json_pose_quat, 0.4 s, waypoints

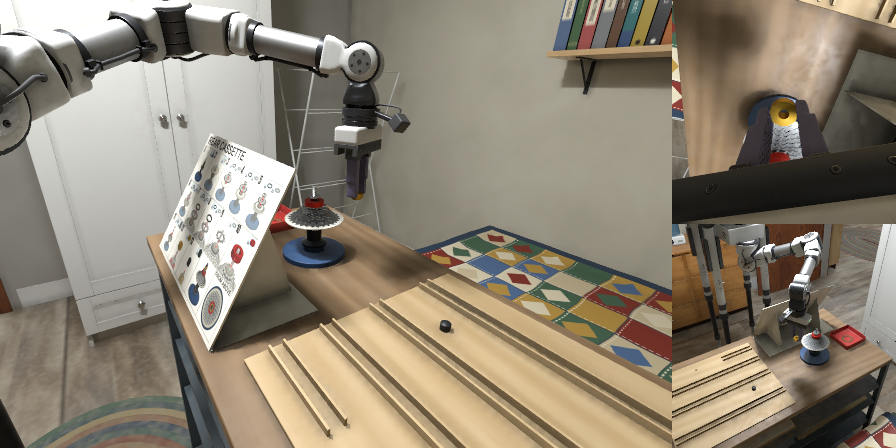R 762 -64 192, 0 -1 -100, -91 -41 1, 25. Base. Camera 345 -548 377, 56 74 -38, 80 -60 3
{"arm": {"position": [0.762, -0.064, 0.192], "rotation": [0.004, 0.841, -0.541, 0.000], "gripper": 0.025}, "base": [0.000, 0.000, 0.000]}

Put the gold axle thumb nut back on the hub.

{"arm": {"position": [0.750, 0.031, 0.215], "rotation": [0.000, 0.870, -0.493, -0.001], "gripper": 0.000}}
